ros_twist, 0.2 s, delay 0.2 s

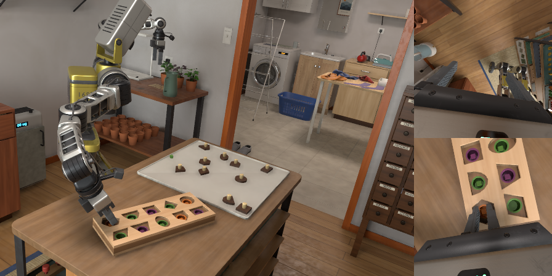R -46 -717 45, 46 12 -88, 26 -97 0, 17. L 377 437 289, 0 0 -100, 0 -100 0, 110. Base. Camera -205 -1641 690, 39 84 -36, 92 -37 13

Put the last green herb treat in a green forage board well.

right_twist: {linear: {x: 0.027, y: 0.023, z: 0.091}, angular: {x: -0.01, y: 0.02, z: 0.12}}
right_gripper: {position: 0.017}
left_twist: {linear: {x: 0.000, y: 0.000, z: 0.000}, angular: {x: 0.00, y: 0.00, z: 0.00}}
left_gripper: {position: 0.110}
cmd_vel: {linear: {x: 0.000, y: 0.000}, angular: {z: 0.00}}
